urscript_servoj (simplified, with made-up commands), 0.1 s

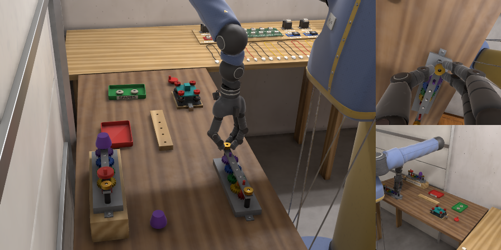R joints 102 12 -116 126 -64 -4 4, 506 46 93, 0 0 -100, -96 -29 0, 15, tips 0 -19 177, 15 18 178, -15 18 178. Torso joints 795. Base. Camera 884 1310 915, -17 -85 -50, -98 18 2
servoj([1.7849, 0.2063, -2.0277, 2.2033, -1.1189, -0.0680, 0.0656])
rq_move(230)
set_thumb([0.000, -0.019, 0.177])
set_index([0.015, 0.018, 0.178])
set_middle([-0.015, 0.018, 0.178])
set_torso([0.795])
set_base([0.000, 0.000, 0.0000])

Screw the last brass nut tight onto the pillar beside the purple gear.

servoj([1.7719, 0.2122, -2.0104, 2.2060, -1.1463, -0.0727, 0.4863])
rq_move(255)
set_thumb([0.000, -0.008, 0.173])
set_index([0.015, 0.011, 0.175])
set_middle([-0.015, 0.011, 0.175])
set_torso([0.794])
set_base([0.000, 0.000, 0.0001])
